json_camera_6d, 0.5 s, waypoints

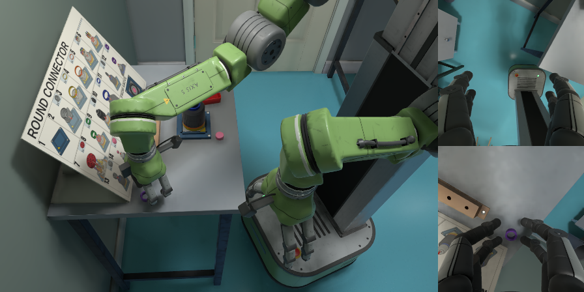R -161 98 807, -3 58 81, 60 66 -45, 33, tips 18 -24 146, 18 24 146, -18 25 147, -18 -24 147. L 109 143 636, -4 58 81, -40 -75 52, 126, tips 18 74 147, 18 -74 147, -18 -74 147, -18 74 147. Base. Camera 749, 4 -58 -81
{"right": {"position": [-0.161, 0.098, 0.807], "rotation": [0.797, -0.476, 0.372, 0.603, 0.662, -0.445], "gripper": 0.033, "thumb": [0.018, -0.024, 0.146], "index": [0.018, 0.024, 0.146], "middle": [-0.018, 0.025, 0.147], "ring": [-0.018, -0.024, 0.147]}, "left": {"position": [0.109, 0.143, 0.636], "rotation": [-0.917, 0.302, -0.260, -0.397, -0.754, 0.523], "gripper": 0.126, "thumb": [0.018, 0.074, 0.147], "index": [0.018, -0.074, 0.147], "middle": [-0.018, -0.074, 0.147], "ring": [-0.018, 0.074, 0.147]}, "base": [0.000, 0.000, 0.000]}

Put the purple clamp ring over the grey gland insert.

{"right": {"position": [-0.163, 0.107, 0.819], "rotation": [0.797, -0.475, 0.373, 0.603, 0.662, -0.446], "gripper": 0.032, "thumb": [0.018, -0.024, 0.146], "index": [0.018, 0.024, 0.146], "middle": [-0.018, 0.025, 0.147], "ring": [-0.018, -0.025, 0.147]}, "left": {"position": [0.109, 0.143, 0.636], "rotation": [-0.917, 0.302, -0.260, -0.397, -0.754, 0.523], "gripper": 0.126, "thumb": [0.018, 0.074, 0.147], "index": [0.018, -0.074, 0.147], "middle": [-0.018, -0.074, 0.147], "ring": [-0.018, 0.074, 0.147]}, "base": [0.000, 0.000, 0.000]}
